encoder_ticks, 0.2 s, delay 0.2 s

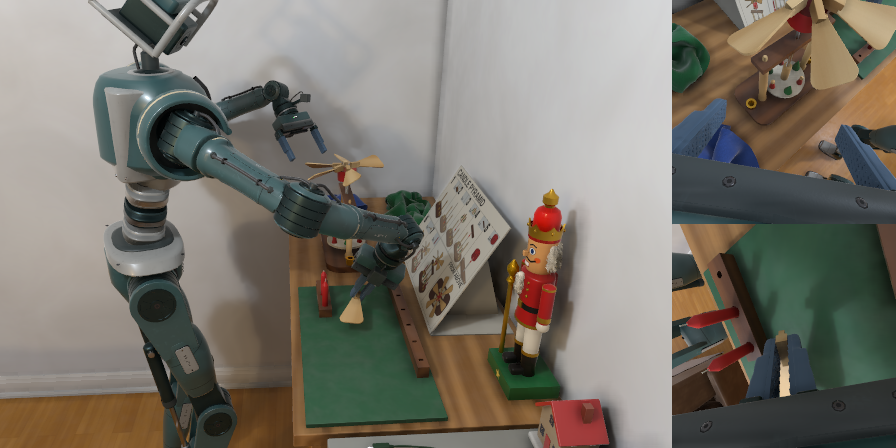R joints 61 62 -85 80 110 -79 -47, 393 -335 64, -31 41 -86, 77 -43 -48, 10. L joints 43 51 -36 111 88 -75 -28, 466 152 258, 21 -64 -74, -95 -32 0, 110. Torso joints 487. Base. Camera -176 -1421 773, 39 83 -40, 91 -42 1
2739,2755,1075,2962,3295,1154,1511,10,2542,2625,1642,3312,3051,1199,1731,110,487,0,0,2048

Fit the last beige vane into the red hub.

2839,2729,1094,3055,3252,1066,1559,0,2543,2625,1642,3312,3051,1199,1732,110,487,0,0,2048
